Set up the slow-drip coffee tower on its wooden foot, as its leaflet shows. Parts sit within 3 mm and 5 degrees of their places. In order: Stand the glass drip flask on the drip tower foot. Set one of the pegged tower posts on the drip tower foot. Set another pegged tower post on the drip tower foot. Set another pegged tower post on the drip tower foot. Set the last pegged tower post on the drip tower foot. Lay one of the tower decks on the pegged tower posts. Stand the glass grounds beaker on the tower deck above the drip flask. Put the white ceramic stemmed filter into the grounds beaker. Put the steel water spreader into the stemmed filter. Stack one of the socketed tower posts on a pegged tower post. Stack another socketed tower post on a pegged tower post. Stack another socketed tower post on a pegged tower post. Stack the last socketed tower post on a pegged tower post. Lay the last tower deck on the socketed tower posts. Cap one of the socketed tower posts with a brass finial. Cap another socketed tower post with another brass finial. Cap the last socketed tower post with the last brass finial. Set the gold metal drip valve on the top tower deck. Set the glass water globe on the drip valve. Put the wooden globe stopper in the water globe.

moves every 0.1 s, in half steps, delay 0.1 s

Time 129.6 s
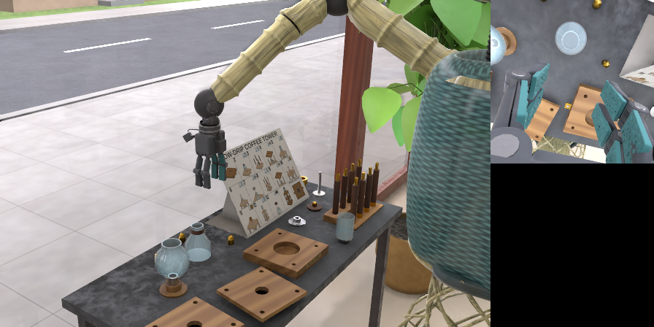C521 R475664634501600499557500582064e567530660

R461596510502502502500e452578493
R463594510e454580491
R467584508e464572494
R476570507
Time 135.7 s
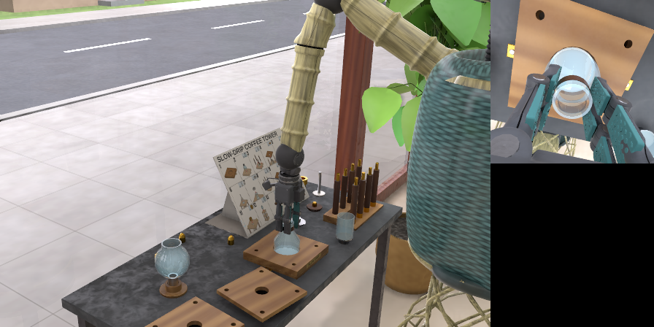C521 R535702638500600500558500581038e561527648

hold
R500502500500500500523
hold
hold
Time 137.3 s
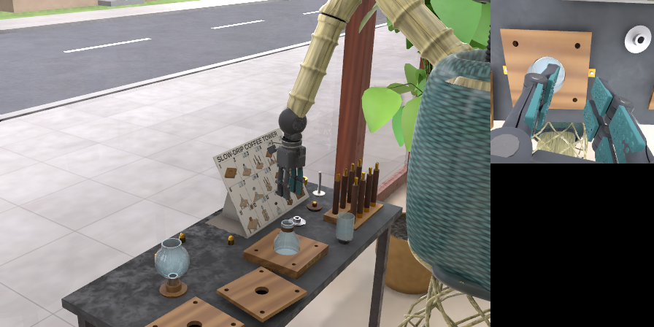C521 R539679657500600500580500561042e588512667

R562476580500550498500e559476527
R566478576502550498500e559476521
R568478570502548498500e557476517
R570476570502548500500e557474513
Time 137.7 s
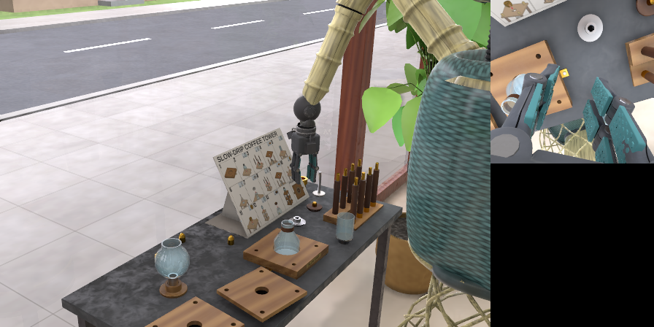C521 R552674675500600500596500526042e601507674

R574476568500550500500
R576478566500550498500
R576480566502550498500
R571486560502542498500
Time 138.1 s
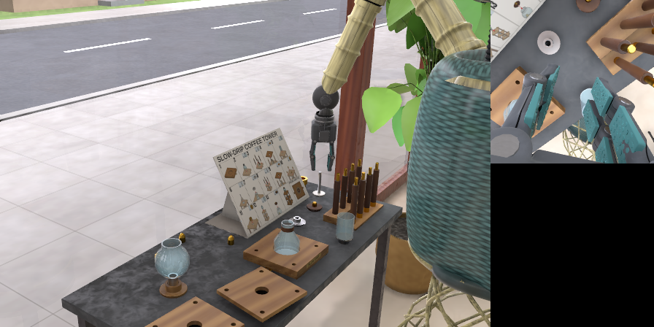C521 R569669690499600499599500488042e616501678

R563498552500530498500e545496519
R550518539500516498500e521512525
R529544524e483526523
R509550511e465532518
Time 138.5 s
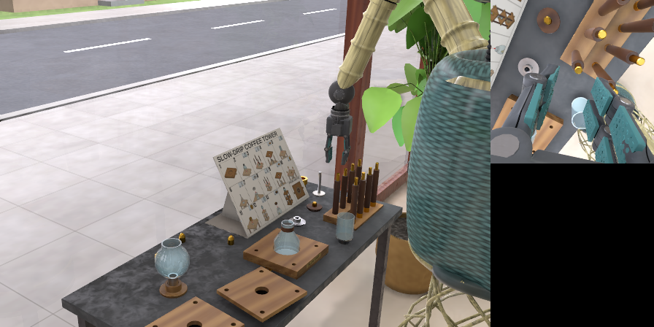C521 R583669702500600499594500465042e625501682

R500536502502500500500e469524510
R500518498e480512503
Re490504499
hold
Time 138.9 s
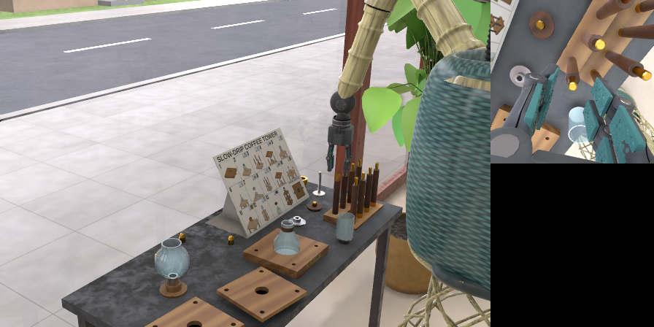C521 R584677704500600500594500465042e620506685

hold
hold
R500500498
R500504498
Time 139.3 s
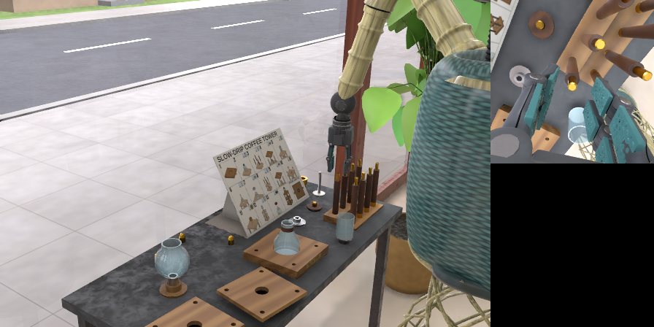C521 R584677703500600500594500465042e619506685

R500520500
R500540502
R500558500
R500564498
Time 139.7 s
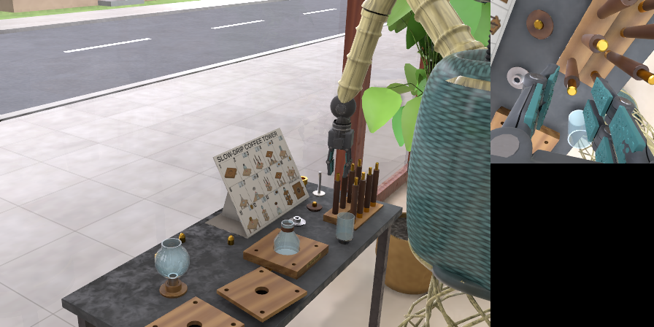C521 R584682704500600500594500465042e616510687

R500552498
R500536500
R500522500
R500514498
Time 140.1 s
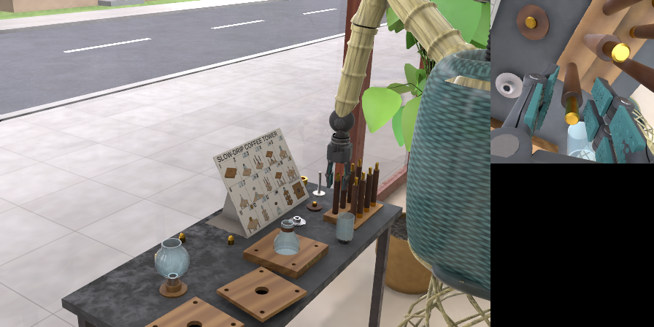C521 R584694704500600500594500465042e607519690

R500506498
hold
hold
R500498500500500500460
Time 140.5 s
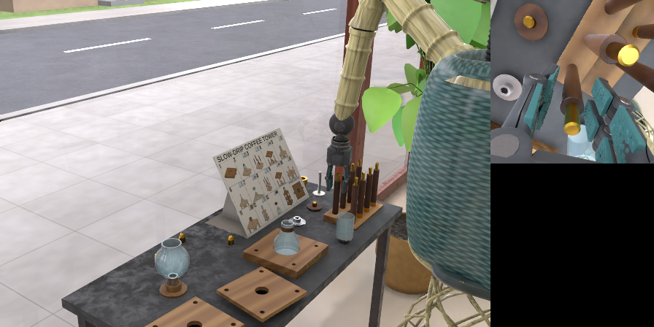C521 R584696703500600500594500465042e605520690

R500500500500500500460
R500500500500500500461
hold
hold
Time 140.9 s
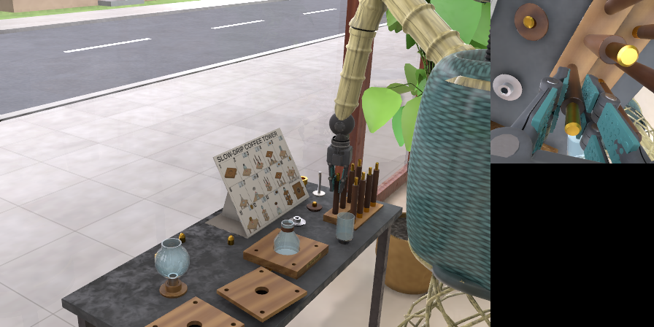C521 R584696704500600500594500465018e605520690

hold
R500486498
R500462498
R491444489500498500500e531456480
R474440472500494500500e520454471
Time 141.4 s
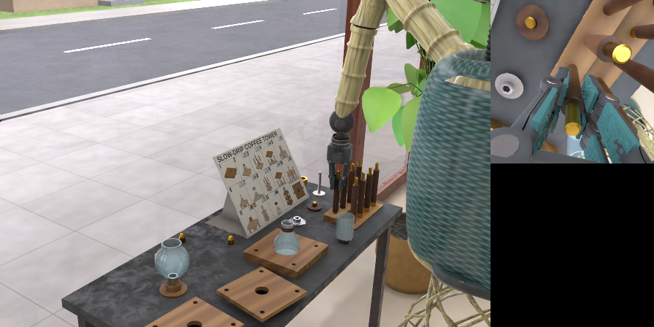C521 R584692704500600500594500465018e608517689

R452450455500488498500e494462460
R435468440500482498500e470476456
R426482432500476500500
R426488432500474500500
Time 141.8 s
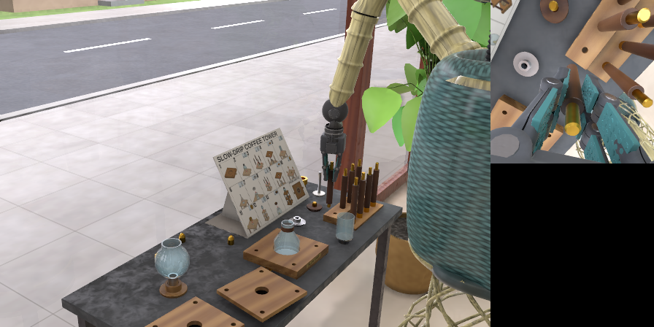C521 R574681694500600500596500473018e607509681

R426490430498474500500
R426490430498474502500
R426492430500476502500e462500466
R426492430500476500500e464504468
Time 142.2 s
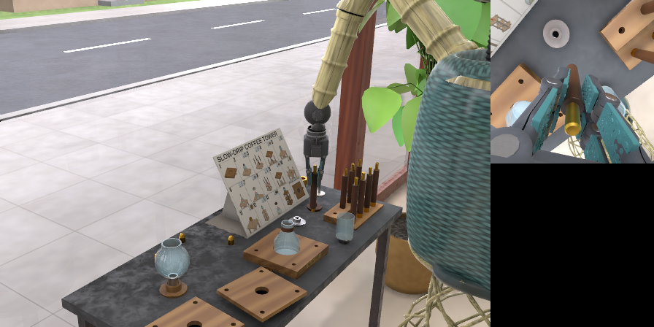C521 R558679679501600500600499493018e596508670

R426490430498474500500e464504468
R426490430498474502500e466506468
R426492430500476502500e466508470
R426494430500474502500e466512472
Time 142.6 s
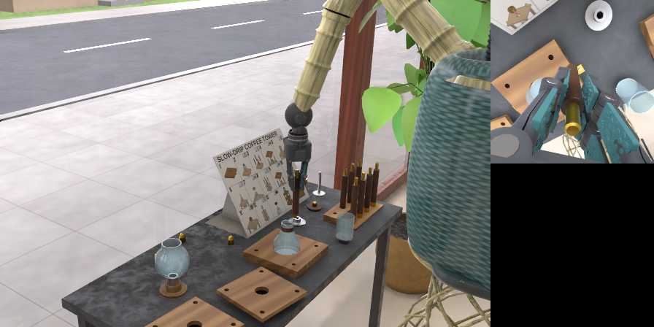C521 R542677663501600500599499512018e587508662

R426494430498474502500e465514474
R424496430498474500500e463518474
R426500432500476500500e463522474
R430502432500480502500e463524474
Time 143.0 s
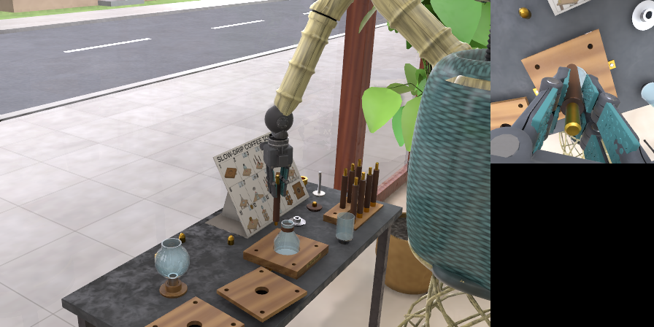C521 R525676647501600500595499532018e579511655

R441512443500488502500
R458526462
R477536479
R492530492
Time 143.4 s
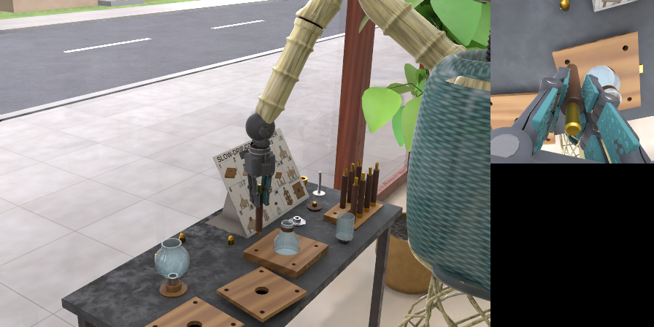C521 R512679635501600501591499541018e570517649

R500518500
R502506502
hold
hold
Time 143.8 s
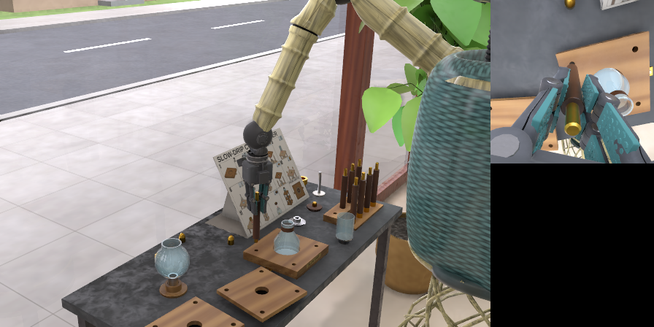C521 R511684634500600500591500541018e566521648

R500500500500498500500
hold
hold
R500512498
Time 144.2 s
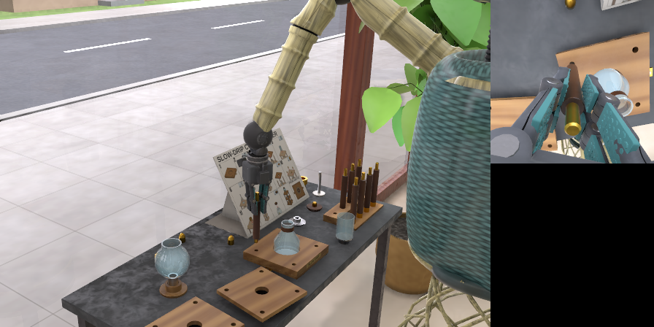C521 R511684634500600500591500542018e566521648

R500526498
R500528498
R500522498
R500516498
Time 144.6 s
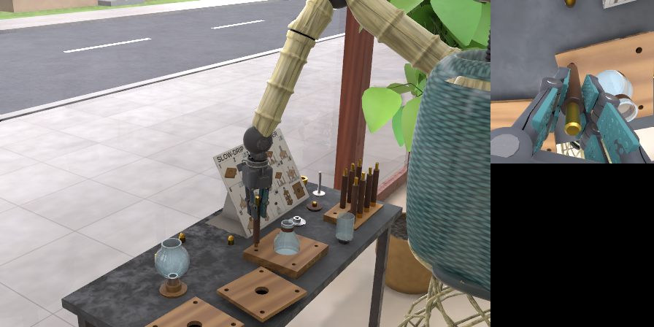C521 R511689634500600500591500542018e564524647

R500514500
R500516500e492516506
R500520500
R500518500
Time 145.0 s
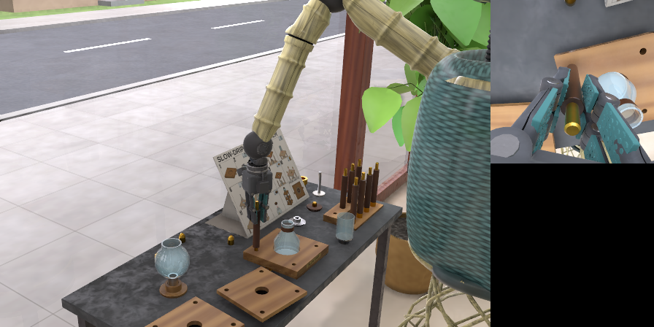C521 R511692634500600501591500542018e562526647

R500514500
hold
hold
hold
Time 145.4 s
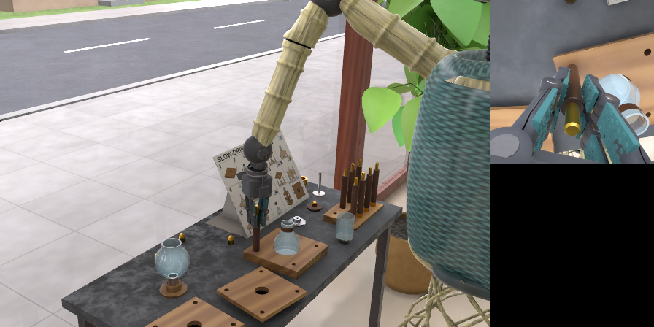C521 R511695634500600500591500542018e560529647

R500502500500500500521
hold
hold
hold
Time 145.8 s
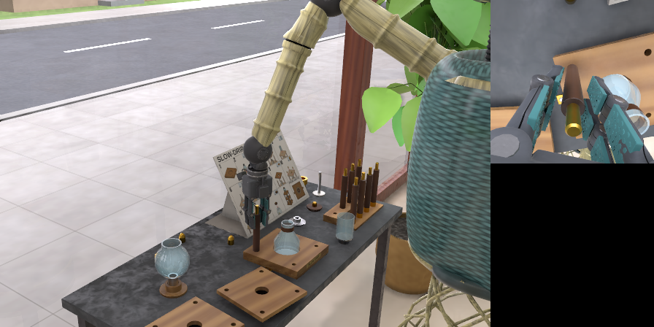C521 R511695634500600500591500542040e560529647

R500484500
R500458500
R502434498
R506416498
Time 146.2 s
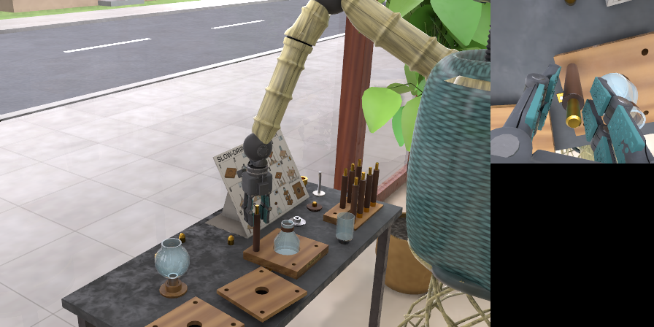C521 R511691634500600500591500542039e562526647

R518422501500502500500e553444517
R538442506500506500500e549452517
R559466517498510498503e544458508
R576480532498516498500e544462508
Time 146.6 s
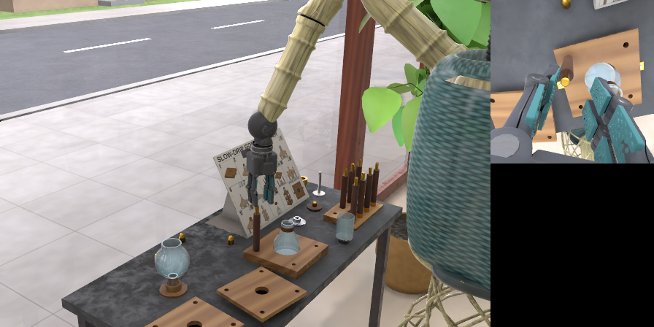C521 R515676635499600501592500540039e573513649

R585488547500520500500e545466515
R587494557500522500500e543472520
R584498565500522498500e542478528
R580500571500522498500e542484532
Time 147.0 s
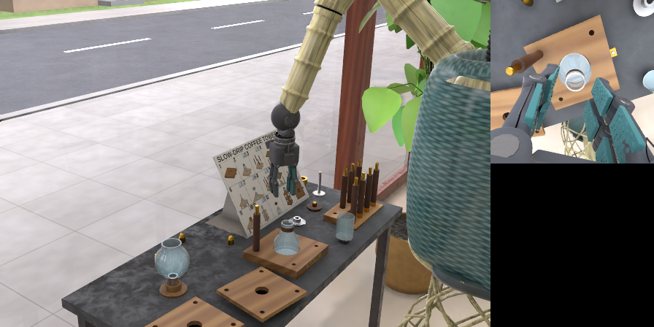C521 R533672644499600500596501526042e583505652

R576498572500522498500e544486537
R574498574500524498500e546488539
R572500578502524500500e548492541
R570500580502522500500e550494543
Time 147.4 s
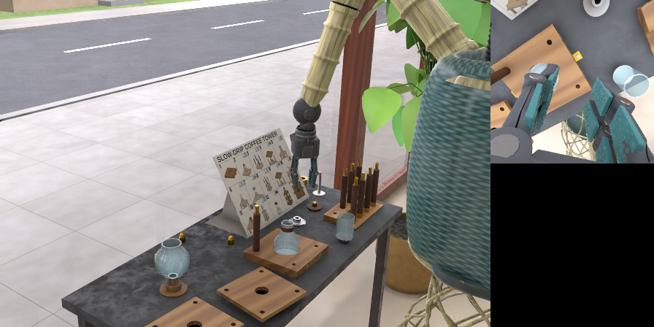C521 R551672661500600499600500509042e593502660

R568498580500522498500e552494543
R568498580500522498500e554498543
R565498584502522498500e558500543
R563498584502522498500e560500541
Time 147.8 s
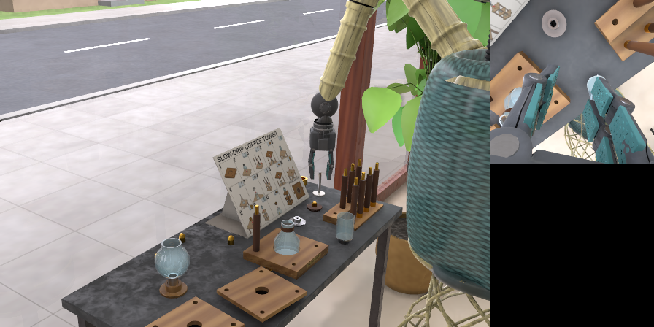C521 R566672679500600499600500491042e606501671

R561498584500522500500
R561498586500522500500
R561498586502522498500
R559502583502520498500
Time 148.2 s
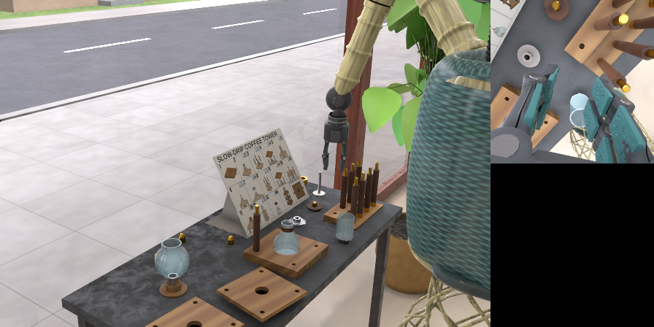C521 R580672698499600499597500474042e622502682

R550506573502512498500e548514535
R539514556e534520532
R524522535
R507524512
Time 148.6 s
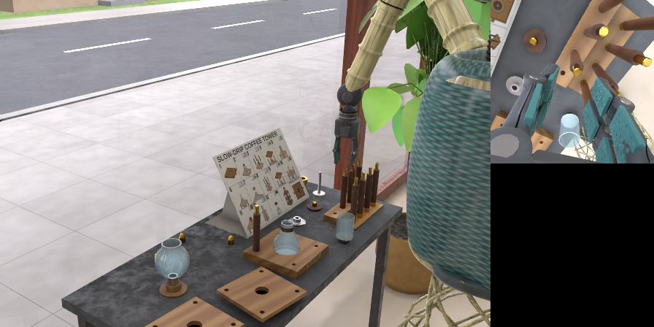C521 R592673714500600499594500465042e633506690

R498516500
R498506498
hold
hold
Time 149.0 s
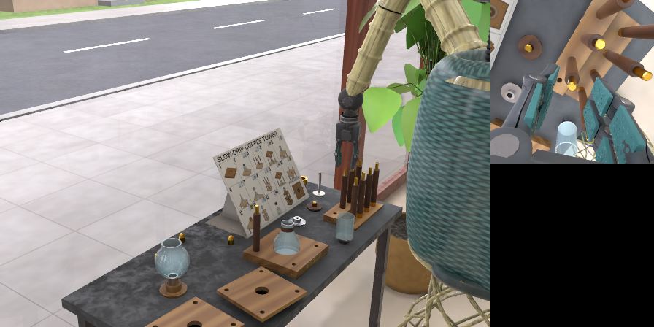C521 R593677716500600500594500465042e632508692

hold
hold
hold
R498498498
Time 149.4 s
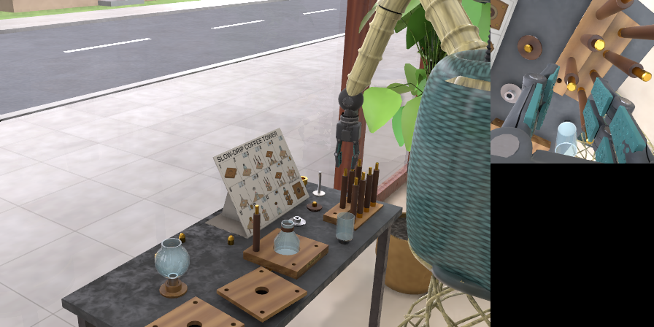C521 R593677716500600500594500465042e631508692

hold
hold
hold
R500520500
R500544500500502500500
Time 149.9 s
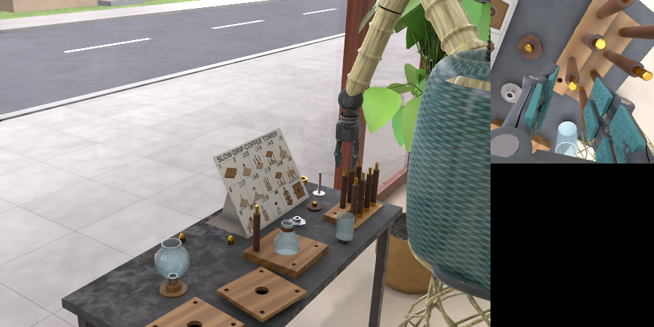C521 R592677716500600500594500465042e631508692

R498560502
R500564500
R502552498
R500536498
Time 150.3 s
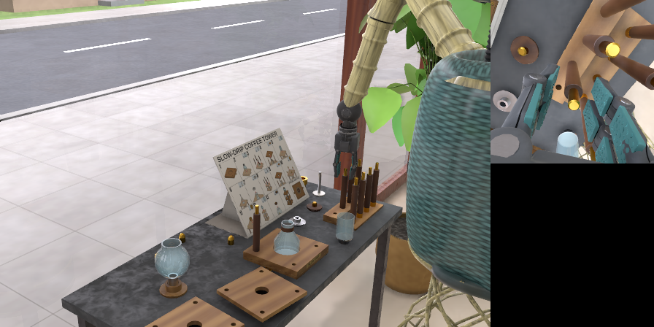C521 R592689716501600500593499464042e622517696

R500522498
R500512498
R500504500
hold
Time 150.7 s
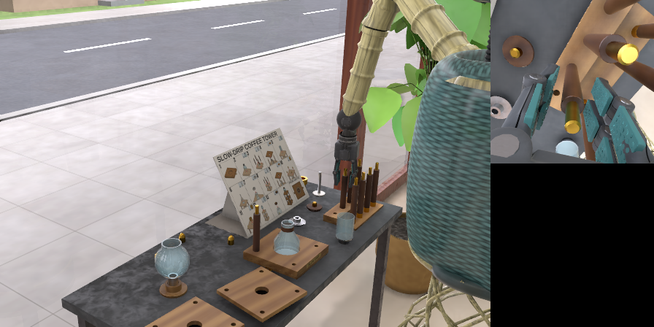C521 R593695716500600500593500464042e618522698

R500500498500500500460
R500500498500500500460
R500498500500500500460
R500498500
hold
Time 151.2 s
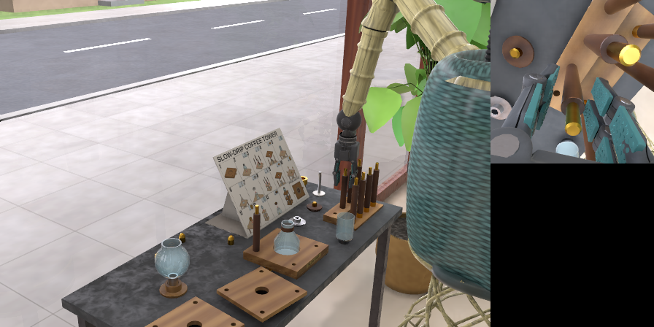C521 R593696716500600500593500464042e618522698

R500500498500500500472
hold
hold
R500496500
R500474500e522480495
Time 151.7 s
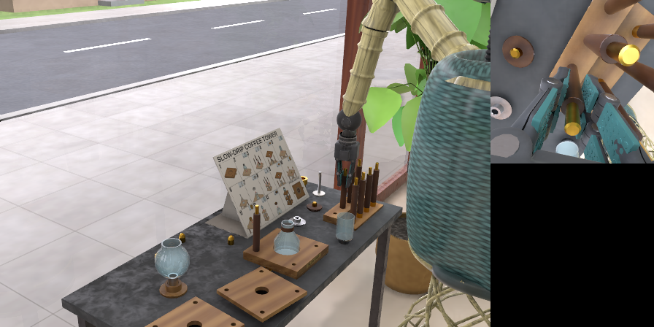C521 R593696716500600500593500464018e618522698

R496450496e535460486
R487438475500496500500e522450469
R475442450500492500500e498450458
R462460428500486500500e469460450
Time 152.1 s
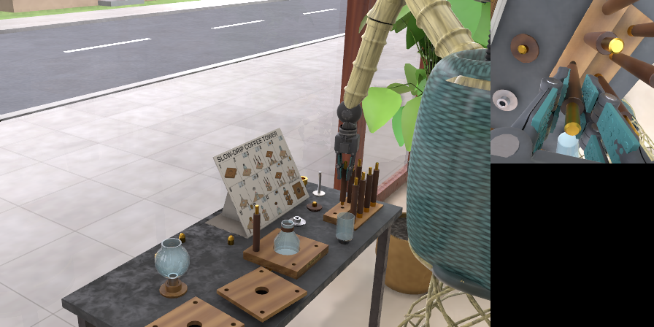C521 R592687714500600500594500466018e623515695

R453476413500480500500e447472447
R451488409500478500500e439480446
R451492407500478500500e439484446
R451492407498478500500e441488445
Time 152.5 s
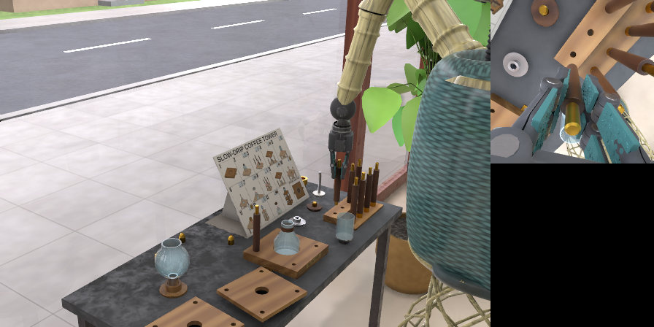C521 R582681696500600501598500479018e612507682

R451492407498478500500e445488443
R451492407498476500500
R451492407498476500500
R451492409500478502500
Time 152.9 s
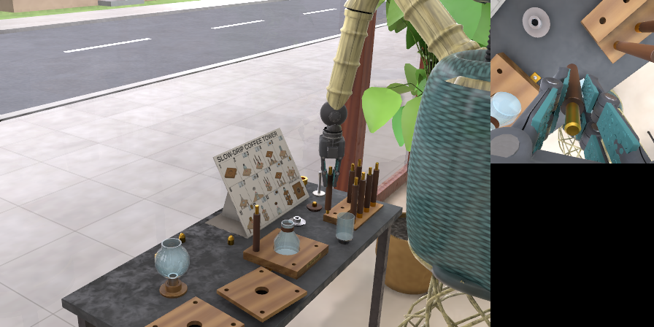C521 R571679675501600500600499496018e598504668

R451492407500478502500
R451492405498478500500
R451492407498478500500
R451494409498476502500e469498448
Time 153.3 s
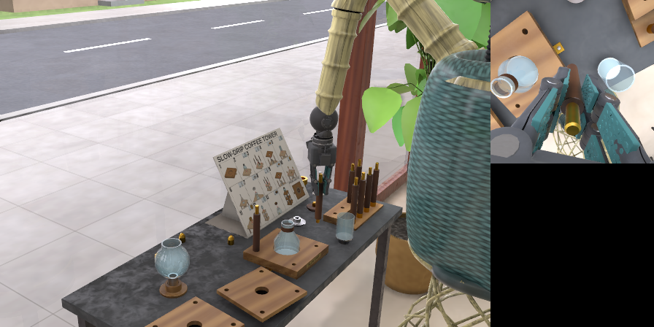C521 R561677654501600501599499513018e586503652

R449494407498476502500e471500450
R449494409498478500500e473502448
R451496409500478500500e473504448
R451498409500482502500e473506450
